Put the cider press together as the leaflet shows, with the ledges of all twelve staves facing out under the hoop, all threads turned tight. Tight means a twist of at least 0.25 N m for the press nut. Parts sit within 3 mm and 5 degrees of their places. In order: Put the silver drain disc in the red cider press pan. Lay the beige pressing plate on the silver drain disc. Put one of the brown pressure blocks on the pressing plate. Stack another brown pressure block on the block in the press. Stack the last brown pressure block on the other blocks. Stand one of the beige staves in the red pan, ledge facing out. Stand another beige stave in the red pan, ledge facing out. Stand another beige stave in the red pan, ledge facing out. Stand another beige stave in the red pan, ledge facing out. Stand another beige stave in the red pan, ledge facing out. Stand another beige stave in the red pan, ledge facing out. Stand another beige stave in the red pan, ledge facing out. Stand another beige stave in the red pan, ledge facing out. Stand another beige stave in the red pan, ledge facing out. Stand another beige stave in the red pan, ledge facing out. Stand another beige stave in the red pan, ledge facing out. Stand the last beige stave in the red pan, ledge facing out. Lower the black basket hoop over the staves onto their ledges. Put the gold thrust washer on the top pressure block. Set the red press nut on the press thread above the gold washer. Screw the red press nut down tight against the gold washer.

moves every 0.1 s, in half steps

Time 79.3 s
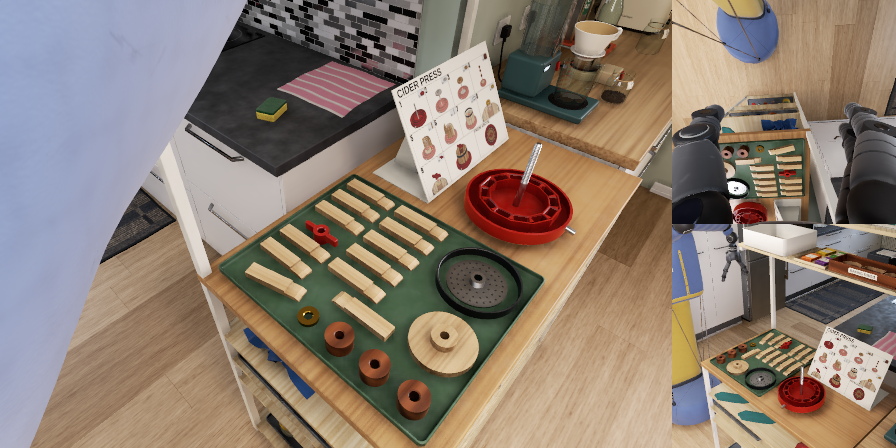C543 R396593337499600500436500577152t500408677i515590678m485590678e493482292

R498498498
B500499501
B501495504
B502491509
B503486513
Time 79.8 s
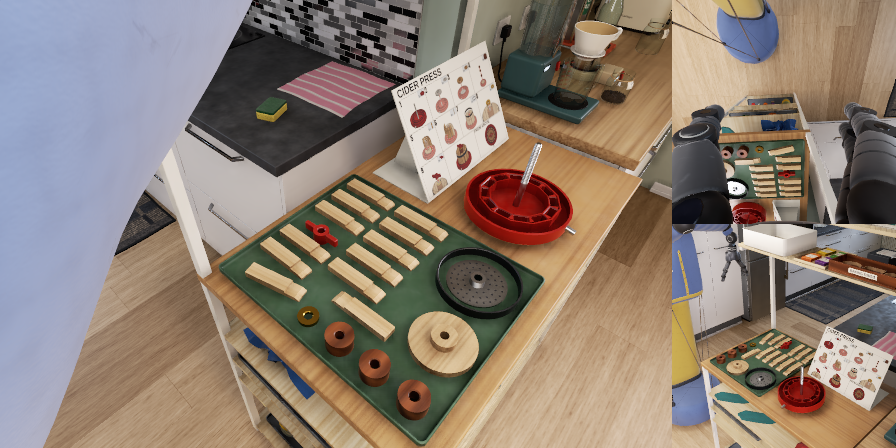C543 R396593336499600500435500576152t500408677i515590678m485590678e493482292

B505481517
B506476522
B507472526
B508467530
B509463534
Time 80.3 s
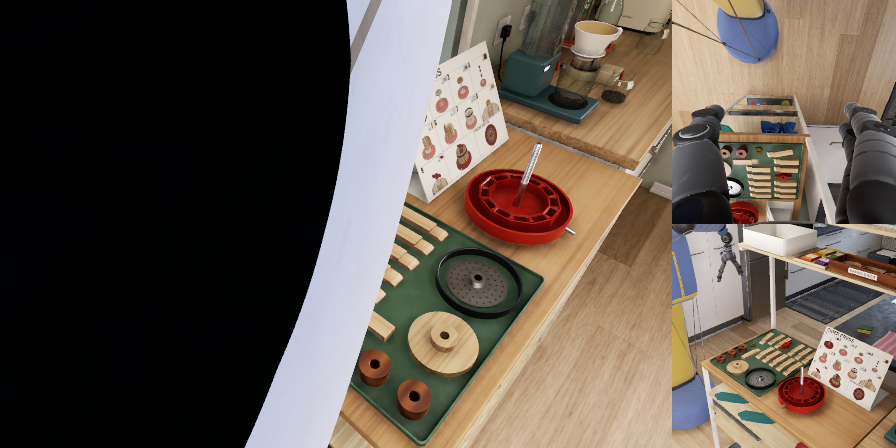C543 R397593328499600500428500570152t500408677i515590678m485590678e498482293

B510459538
B511455542
B513451545
B514448548
B515444551
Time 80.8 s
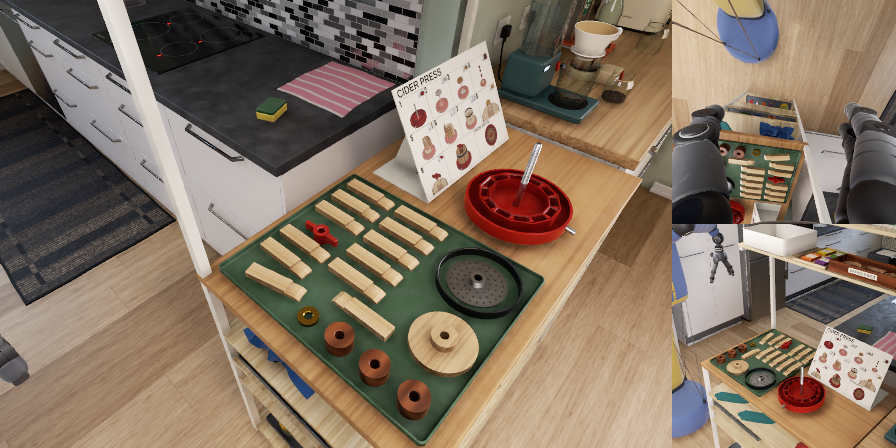C543 R401593313499600500418500558152t500408677i515590678m485590678e505482295

B515441554
B516439557
B517437559
B518434561
B519432562
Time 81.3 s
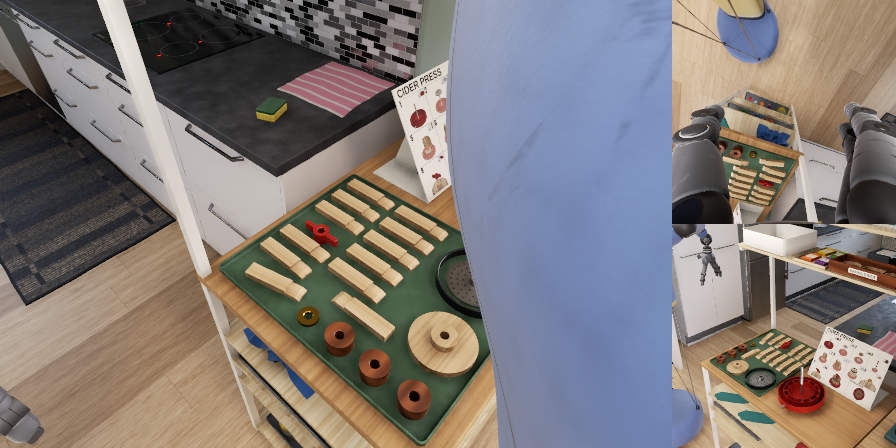C543 R409593295500600499408500539152t500408677i515590678m485590678e514482300

B520431564
B520430565
B520429566
B520428567
B520428567
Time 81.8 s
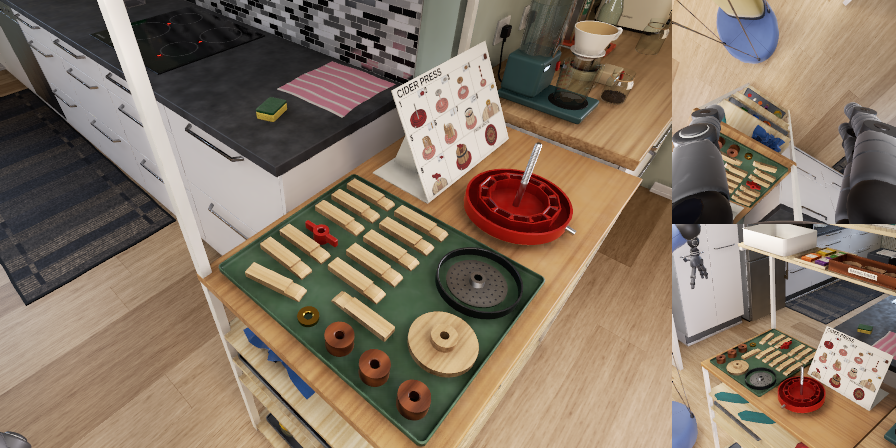C543 R423593278500600499401500516152t500408677i515590678m485590678e524482307

B520428567
B520428566
B520429566
B519430565
B519431564
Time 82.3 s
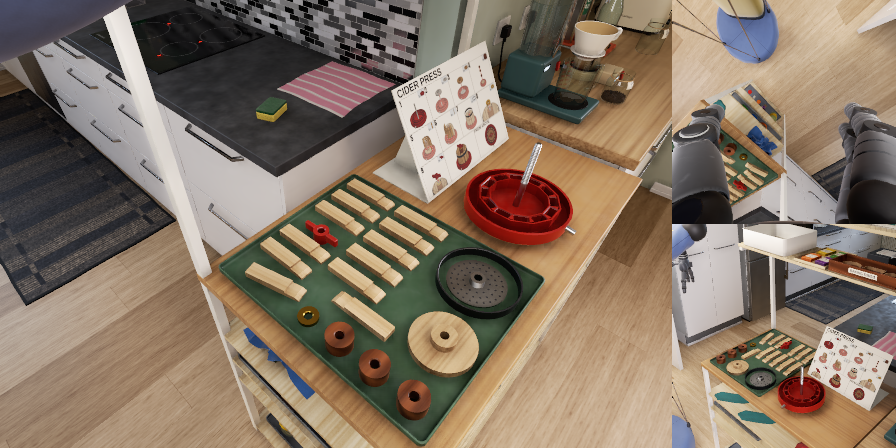C543 R440593264500600499400500492152t500408677i515590678m485590678e531482317

B519433562
B518435560
B517437558
B516440556
B516443553
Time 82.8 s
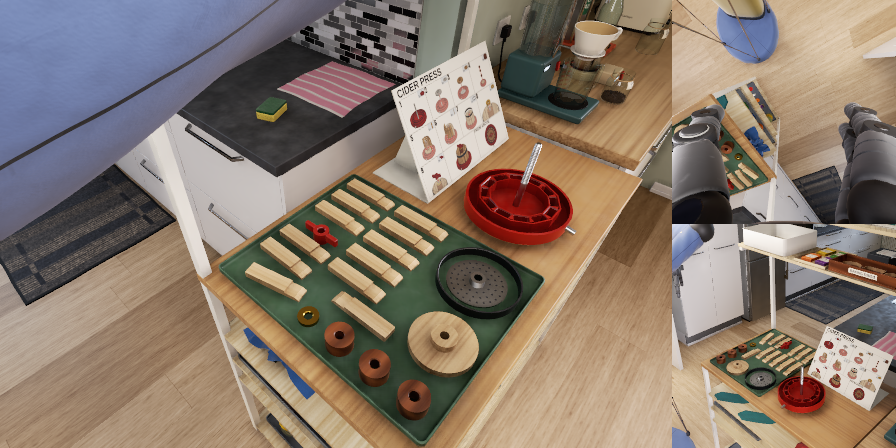C543 R458593256500600499404500471152t500408677i515590678m485590678e536482326

B515445550
B513448547
B512452544
B511456541
B510460537
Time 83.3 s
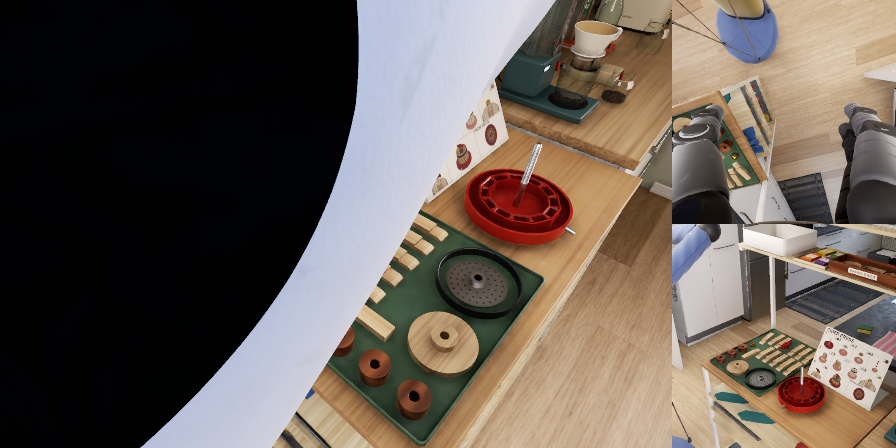C543 R473593252500600499410500456152t500408677i515590678m485590678e538482335

B509464533
B508469529
B507473525
B506477521
B504482517
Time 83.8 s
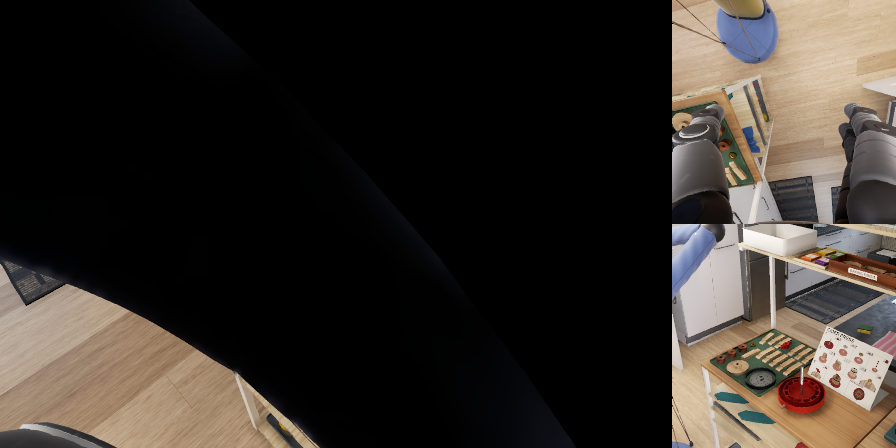C543 R481593251500600499415500448152t500408677i515590678m485590678e539482340

B503487512
B502492507
hold
hold
hold
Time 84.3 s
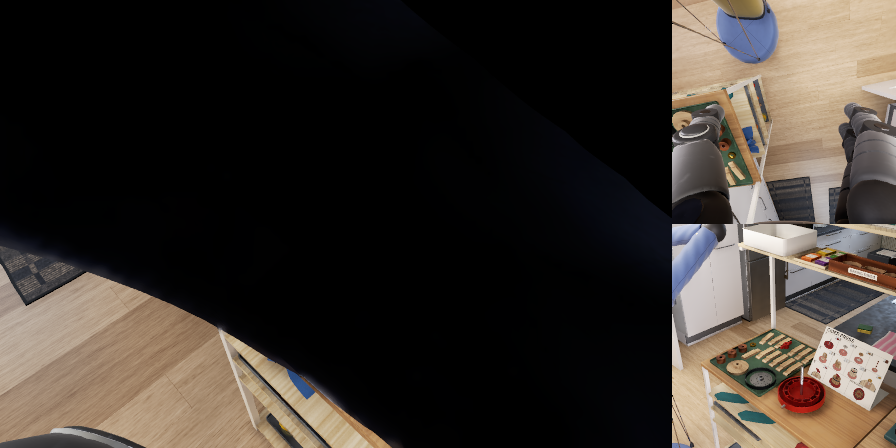C543 R483593251500600499416500446152t500408677i515590678m485590678e539482341

hold
hold
hold
hold
R502500498e498500504
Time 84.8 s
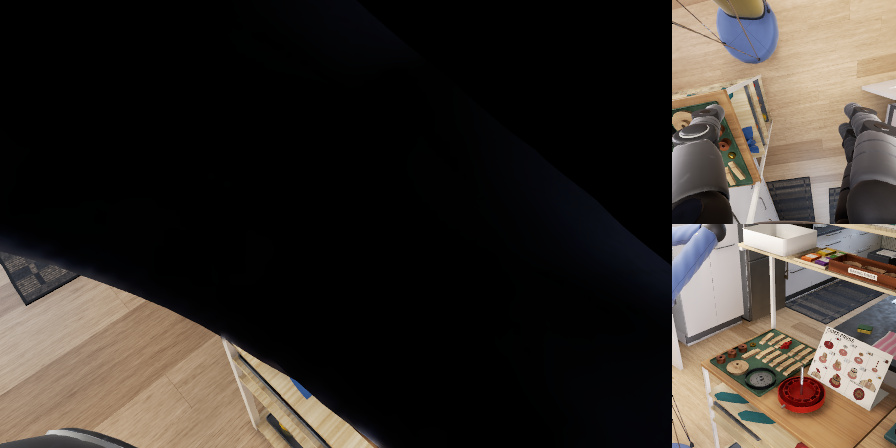C543 R483593251500600499416500446152t500408677i515590678m485590678e539482341

Re496496504
Re492492504
Re490492506
Re490488506
Re488488506
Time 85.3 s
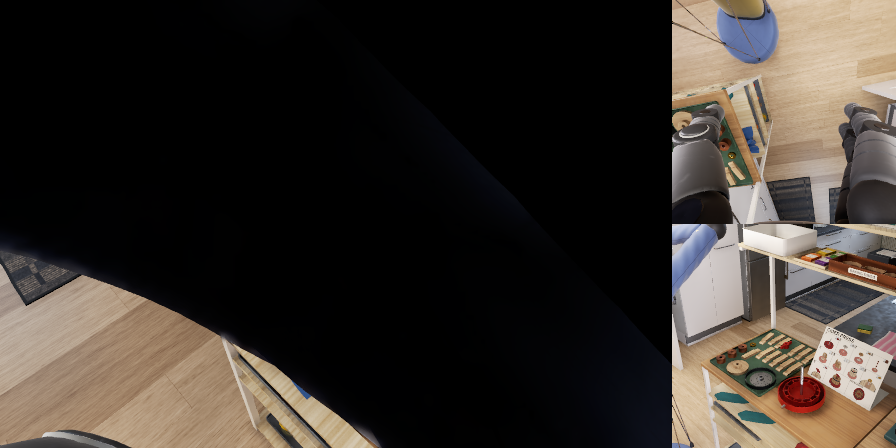C543 R483593251500600499416500446152t500408677i515590678m485590678e537479341

Re488486506
Re488484504
Re488484504
Re488486506
Re488486506
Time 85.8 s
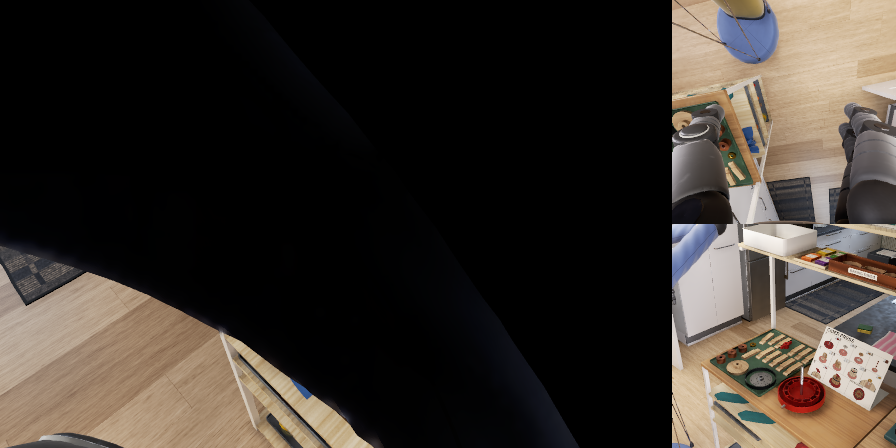C543 R483593251500600499416500446152t500408677i515590678m485590678e533475342

Re490486504
Re492488504
R502498498e494490504
Re496492504
R502496498
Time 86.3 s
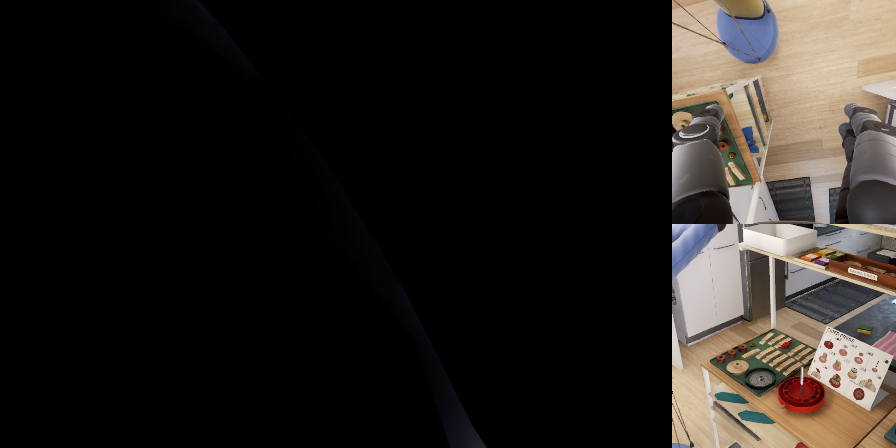C543 R483594251500600499416500446152t500408677i515590678m485590678e531471342

R502496498
hold
hold
hold
R514506516500498502500t500505500i500495500m500495500
R527514537502496504500t500512500i500488500m500488500
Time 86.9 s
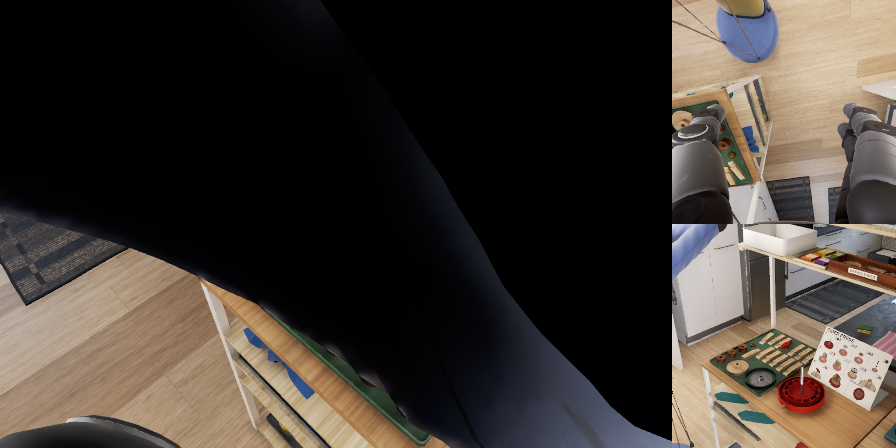C543 R484594253499600499416499446152t500412677i515587679m485587679e531471343

R544526565502494506500t500511500i500489500m500489500
R556536585502492508500t500510499i500490499m500490499
R566542598502490510500t500507499i500490499m500490499e564514594
R570542602502490510500t500506500i500489500m500489500e572512592
R568544602504490510500t500506500i500488500m500488500
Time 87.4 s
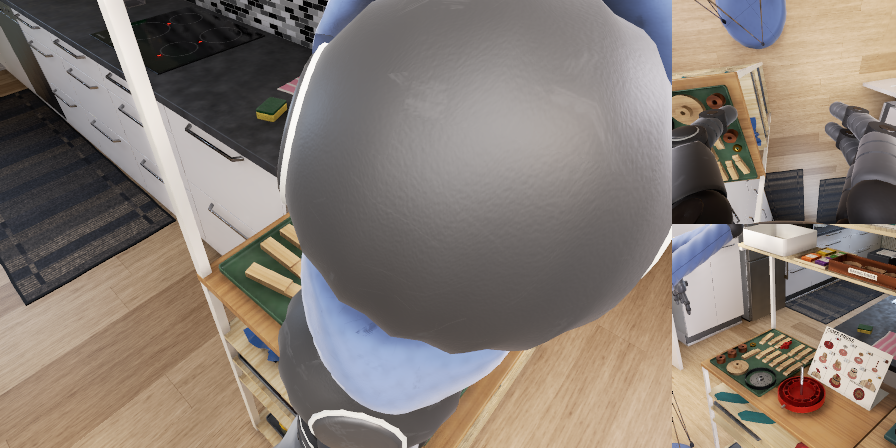C543 R499605277491600500421493439119t500426677i515568678m485568678e545474363

R568546600504488508500t500507500i500488500m500488500
R566544600504488508500t500508500i500488500m500488500
R566544600504490508500t500508500i500488500m500488500e598532590
R566544602504490510500t500508500i500488500m500488500e606532585
R566544602504490510500t500509500i500488500m500488500
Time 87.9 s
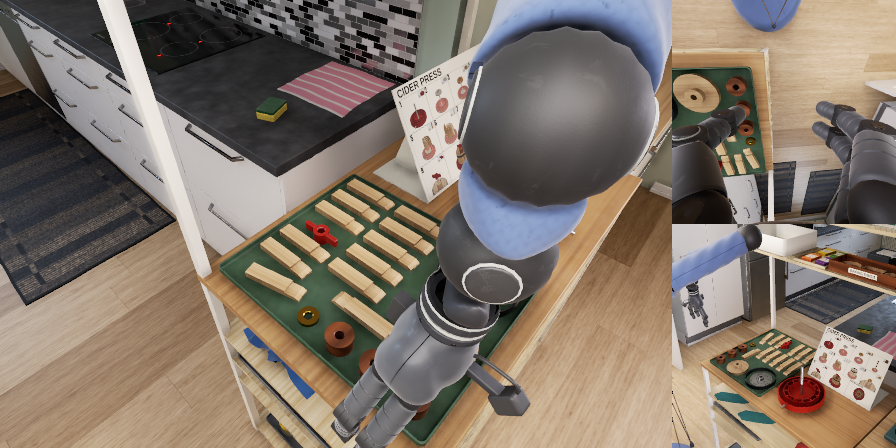C543 R516617304482598501428488431089t500438677i515550678m485550678e569482387

R566544600506490508500t500509500i500488500m500488500
R566544600506490508500t500510500i500488500m500488500
R562544596506492508500t500510500i500488500m500488500e640552571
R560542592504492508500t500511500i500490500m500490500e643532556
R558540587506492508500t500512500i500495500m500495500e645532548
